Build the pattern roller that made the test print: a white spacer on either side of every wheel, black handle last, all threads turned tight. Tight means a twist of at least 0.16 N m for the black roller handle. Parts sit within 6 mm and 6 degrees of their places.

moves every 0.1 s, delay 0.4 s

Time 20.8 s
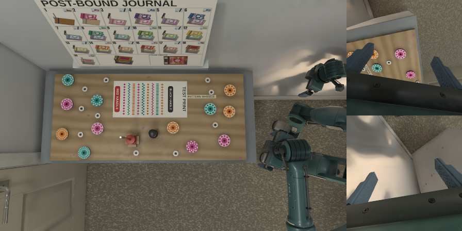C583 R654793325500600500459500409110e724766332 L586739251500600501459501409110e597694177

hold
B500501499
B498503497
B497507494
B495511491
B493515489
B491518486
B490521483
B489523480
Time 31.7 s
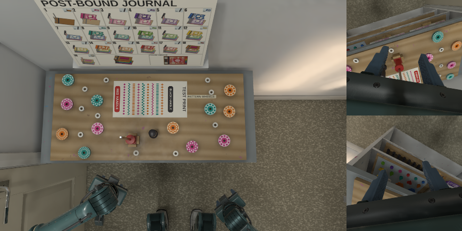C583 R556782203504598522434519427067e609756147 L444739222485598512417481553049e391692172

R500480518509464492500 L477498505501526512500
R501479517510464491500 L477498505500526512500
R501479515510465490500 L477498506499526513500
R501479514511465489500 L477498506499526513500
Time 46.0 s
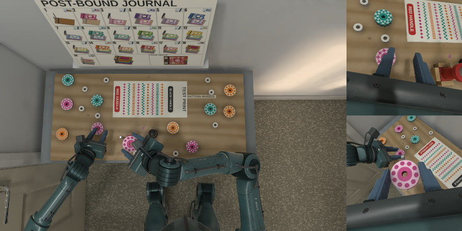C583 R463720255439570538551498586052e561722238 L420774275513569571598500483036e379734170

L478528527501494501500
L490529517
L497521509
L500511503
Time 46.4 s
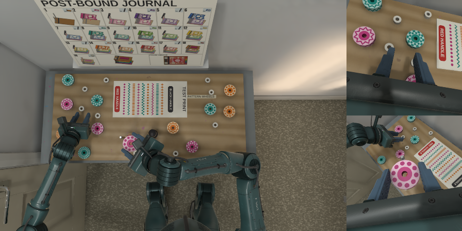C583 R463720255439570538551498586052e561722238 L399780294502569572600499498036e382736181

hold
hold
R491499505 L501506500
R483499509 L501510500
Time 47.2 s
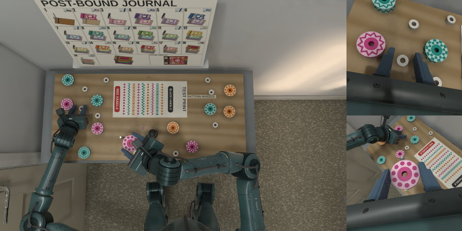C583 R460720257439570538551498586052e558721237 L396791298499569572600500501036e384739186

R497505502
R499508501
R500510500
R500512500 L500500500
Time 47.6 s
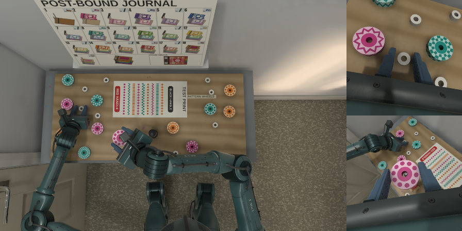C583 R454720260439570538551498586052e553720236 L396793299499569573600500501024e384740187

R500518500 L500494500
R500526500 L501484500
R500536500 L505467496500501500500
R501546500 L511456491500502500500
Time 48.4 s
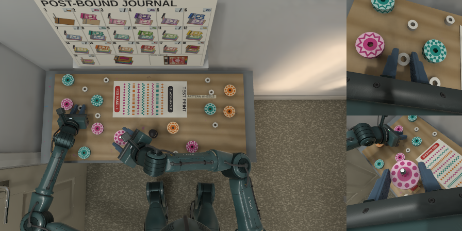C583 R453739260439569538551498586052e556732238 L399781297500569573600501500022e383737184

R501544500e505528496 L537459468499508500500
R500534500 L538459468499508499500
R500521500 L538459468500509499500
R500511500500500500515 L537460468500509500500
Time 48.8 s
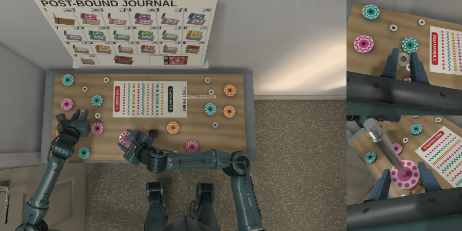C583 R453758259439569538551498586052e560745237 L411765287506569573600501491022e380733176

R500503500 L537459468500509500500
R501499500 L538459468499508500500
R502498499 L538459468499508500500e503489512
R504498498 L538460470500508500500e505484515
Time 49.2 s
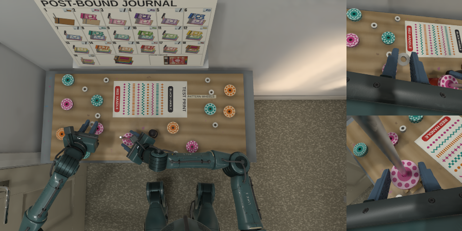C583 R453770259438569538551499586052e561751236 L427748274515569571598500479022e380730173

R509499495 L534463475500508499500e507484518
R515498491 L529469484499506499500
R527499482 L521479497499504500500
R539498475 L513487507500502500500
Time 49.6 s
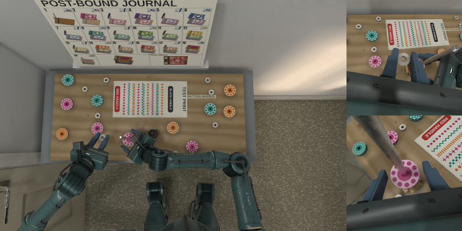C583 R454770259438569537551499586067e562751236 L443730260523569569595500468022e381726178

R547498470 L506494507
R551499468499500500470
R553501470
R554505476500499499500e552509484
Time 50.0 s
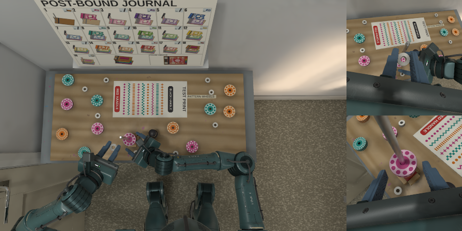C583 R463769254438569538551499586067e572753237 L454719256529569566592500460022e384721186

R553516490500498499500
R548528504499497499500
R534538511499497500500
R518542512
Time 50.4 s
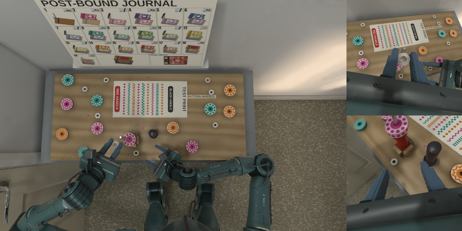C583 R488769241438569538551499586047e593755232 L454718257529569566592499460022e385721187

R506535508
R499523504
R498511502
hold
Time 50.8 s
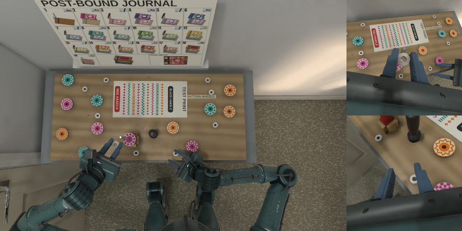C583 R502781243437569535548499588037e611761221 L454718257529569566592499460022e385721187

R500500500
hold
L501500502
L504500509
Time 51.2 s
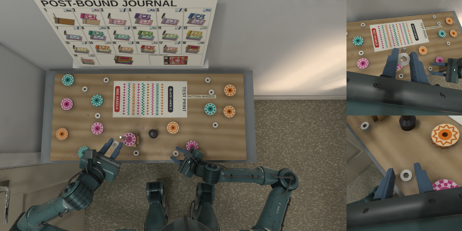C583 R502790245437569535548500588037e611764220 L454718257529569566592499460022e385721187

L507500515
L507502516
L506503511
L503505506
L501507502
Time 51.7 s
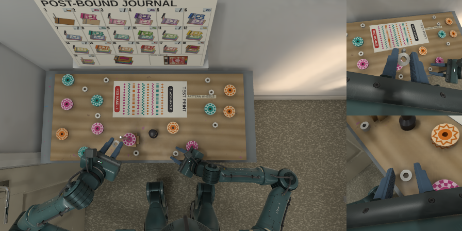C583 R502790245437569535548499588037e611764220 L455718259529569566592499460022e386720190

L500510500
L499513500
L499520500
L500529500
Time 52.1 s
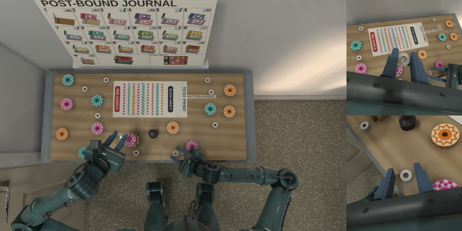C583 R502790245437569535548500588037e611764220 L457720263529569566592500460022e387720192

L500545500
L500557500
L500563500
L500562499e494513484
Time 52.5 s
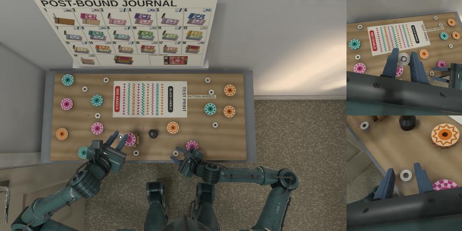C583 R502790245437569535548500588037e611764220 L457727263529569566592500460022e385724190

L500554499
L500543499
L500527500
L500512500500500500514
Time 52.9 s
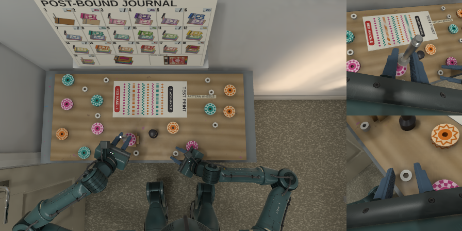C583 R502790245437569535548500588037e611764220 L457751264529569566592500460022e382731183

L499503500
L499500500
L499498499
L498498496
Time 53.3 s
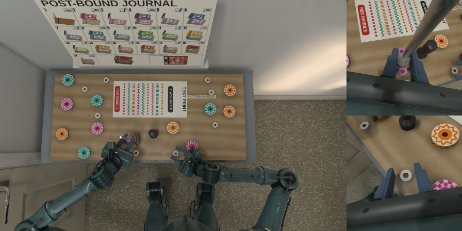C583 R502790245437569535548500588037e611764220 L457766263529569566592500460022e382734182

L496498490
L493498485
L486496479500499500500
L479493478500497500530
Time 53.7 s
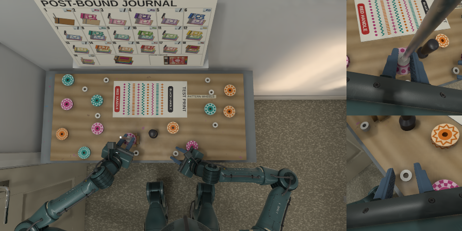C583 R502790245437569535548500588037e611764220 L457766263529569566592500460031e382734181

L473491494500494500500
L469490515500491500500
L464490534500488500500
L461488544500485500500
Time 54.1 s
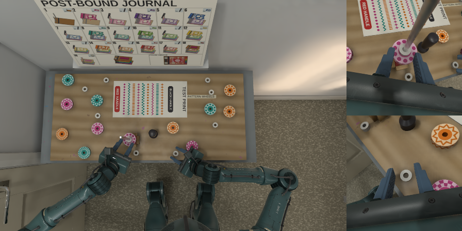C583 R502790245437569535548500588037e611764220 L452765256528569567592500461040e379732169

L460488548500484500500
L459490549500484500500
L458494549500484500500
L458499549500484501500e508499530
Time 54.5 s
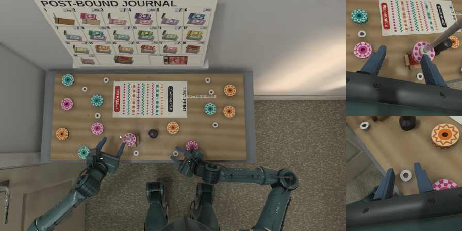C583 R502790245437569535548499588037e611764220 L438761263518569570597500475066e379732170

L459506549500484501500e509499531
L459511548501483500500
L460517546501483500500
L461521545500484501500
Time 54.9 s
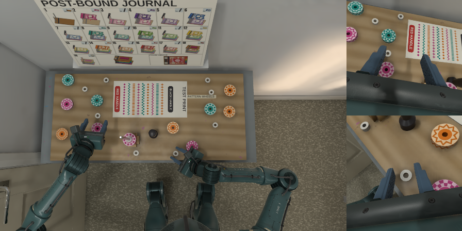C583 R502790245437569535548499588037e611764220 L421757284502569572600499498066e382732182

L462525545500484501500
L462527544500485500500
L465528540501486500500
L467527538501486501500
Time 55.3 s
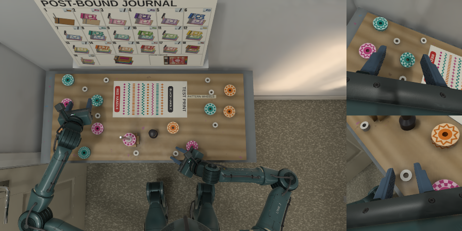C583 R502790245437569535548499588037e611764220 L403762303485569571598499522066e388734196

L473531533500488501500
L478538528500492501500
L486535518501496501500
L493527510
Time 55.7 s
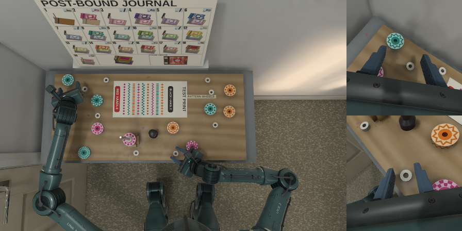C583 R502790245437569535548499588037e611764220 L385775322469569565590499544066e399738212

L498514504
L500506502
hold
L500500500
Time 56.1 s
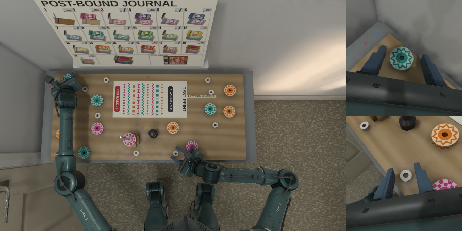C583 R502790245437569535548499588037e611764220 L378788330463569562586500551066e412743222

hold
hold
L500504500
L499508501
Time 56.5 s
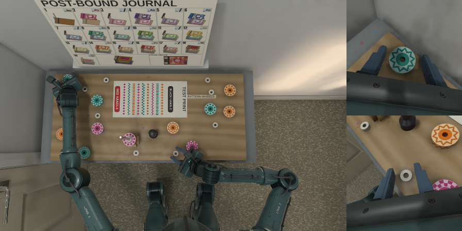C583 R502790245437569535548500588037e611764220 L379789331463569563586500551066e413744223

L500510501
L501509500500500500460
L500507500499500500460
L499503502500500500460
L499501502500500500460
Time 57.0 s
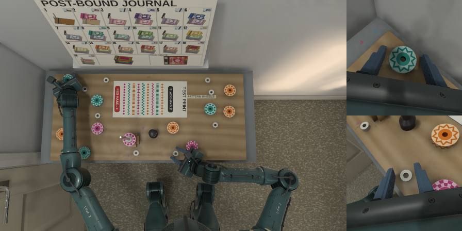C583 R502790245437569535548500588037e611764220 L378792331463569563586500551066e414745224

L500502501500500500490
L500502500500500500490
L500501500500500499490
L500496500
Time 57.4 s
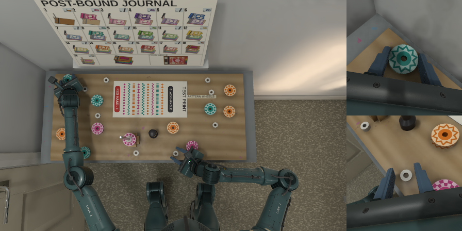C583 R502790245437569535548499588037e611764220 L378793331463569562586500551052e416746225

L500487500
L502469498500501500500
L505454494500502500500e476479488
L511447487500504500500e468474478
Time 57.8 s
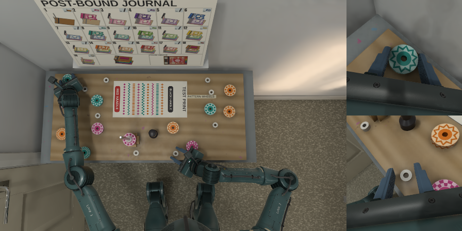C583 R502790245437569535548500588037e611764220 L378793331463569562586500551052e416745225

L519450478500507500500e464479472
L526457469500510500500e463485466
L532463461500513500500
L537468456499515500500
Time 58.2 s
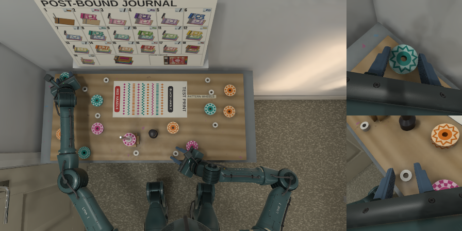C583 R502790245437569535548500588037e611764220 L380779330465569563587500549052e407738219

L539470455499515500500
L540472455500515499500
L540472454500516499500
L540472453499516500500
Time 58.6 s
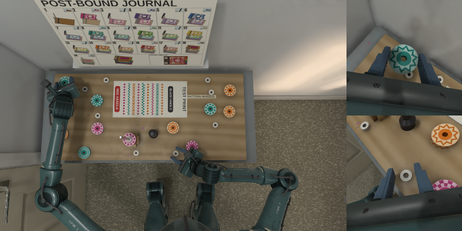C583 R502790245437569535548500588037e611764220 L394760314476569569595500533052e392732203

L540472454499515500500
L540471454500515500500
L540471453500516499500
L540472453499516499500
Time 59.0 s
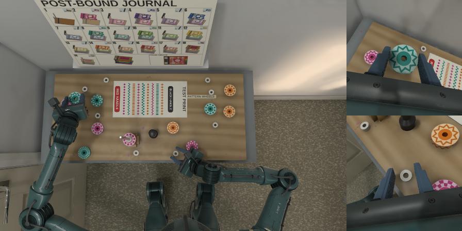C583 R502790245437569535548500588037e611764220 L411748295492569572599500511052e385730189

L540471453499516500500
L540471453500516500500
L540471453500516499500e499490492
L538473458500514499500
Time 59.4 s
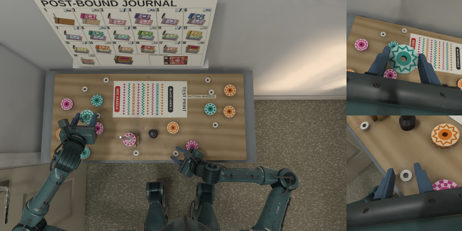C583 R502790245437569535548500588037e611764220 L425737277506569572600500492052e382728181

L533476466500512500500
L526481481500509500500
L518485498500505500500
L511491507
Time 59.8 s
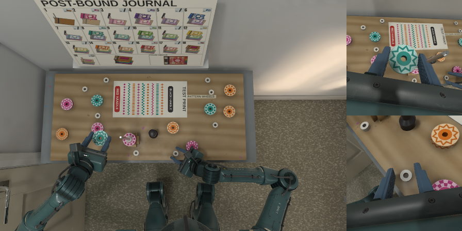C583 R502790245437569535548500588037e611764220 L442726258522569569596500471052e381725178

L505496505500501499500
hold
hold
hold
